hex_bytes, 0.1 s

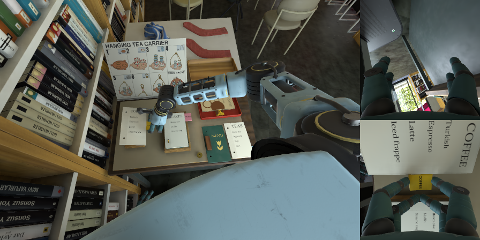R -124 643 335, -36 93 -3, -9 -1 100, 38, tips 18 -26 130, 19 28 131, -19 5 125, -19 -6 125. L -137 881 11, 52 66 54, -30 -46 84, 112, tips 19 66 131, 19 -66 131, -19 -66 131, -19 66 131. Base. Head -27 60. Camera 1530, 0 87 50, 100 0 0

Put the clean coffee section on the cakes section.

6EB7FC79D800800800CBE800800800800800800800800800800800800800800800800800800000800800800800800800800800800800800800800800800800800
